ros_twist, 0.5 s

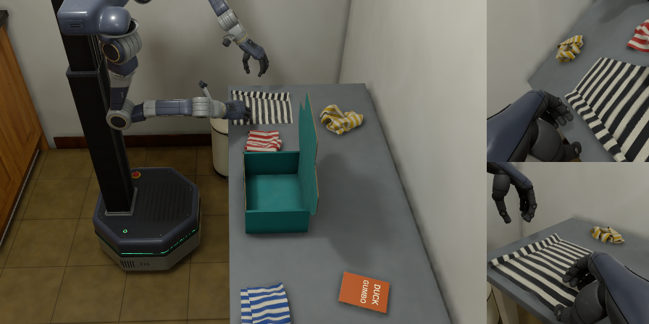R 442 -80 841, 7 53 -85, 96 20 21, 36, tips 15 21 124, 21 72 126, 4 73 125, -13 73 122, -28 75 109. L 521 122 903, 0 0 -100, -94 33 0, 35, tips 15 -22 124, 21 -72 126, 4 -72 126, -12 -73 122, -28 -74 109. Base. Camera 448 -1612 2044, 1 72 -69, 100 -2 0

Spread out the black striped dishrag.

right_twist: {linear: {x: -0.022, y: -0.012, z: 0.062}, angular: {x: -0.19, y: 0.02, z: -0.03}}
right_gripper: {position: 0.038}
right_thumb: {thumb_x: 0.000, thumb_y: -0.002, thumb_z: 0.000}
right_index: {index_x: 0.000, index_y: 0.002, index_z: 0.000}
right_middle: {middle_x: 0.000, middle_y: 0.002, middle_z: 0.000}
right_ring: {ring_x: 0.000, ring_y: 0.000, ring_z: 0.000}
right_little: {little_x: 0.000, little_y: 0.000, little_z: 0.000}
left_twist: {linear: {x: 0.017, y: 0.000, z: 0.000}, angular: {x: 0.00, y: -0.01, z: -0.01}}
left_gripper: {position: 0.051}
left_thumb: {thumb_x: 0.000, thumb_y: 0.016, thumb_z: 0.000}
left_index: {index_x: 0.000, index_y: -0.016, index_z: 0.000}
left_middle: {middle_x: 0.000, middle_y: -0.016, middle_z: 0.000}
left_ring: {ring_x: 0.000, ring_y: -0.015, ring_z: 0.000}
left_little: {little_x: 0.001, little_y: -0.014, little_z: 0.000}
cmd_vel: {linear: {x: 0.000, y: 0.000}, angular: {z: 0.000}}
